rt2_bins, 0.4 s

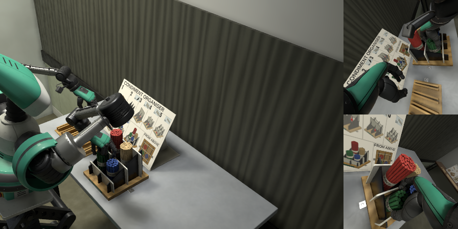R 356 -48 130, -1 0 -100, 65 -76 0, 65, tips 15 6 125, 24 86 125, 6 86 125, -10 41 62, -22 40 56. L 415 173 203, -1 -1 -100, -65 76 0, 26, tips 15 -27 124, 24 -67 125, 6 -67 125, -10 -40 66, -22 -39 60. Base. Camera -255 -1146 1194, 56 61 -56, 75 -66 4

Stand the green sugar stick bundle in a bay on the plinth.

0 128 128 131 128 128 128 83 128 128 128 128 128 128 128 128 128 128 128 130 128 128 129 128 128 128 128 128 128 187 128 128 128 128 128 128 128 128 128 128 128 128 128 128 128 128 128 128
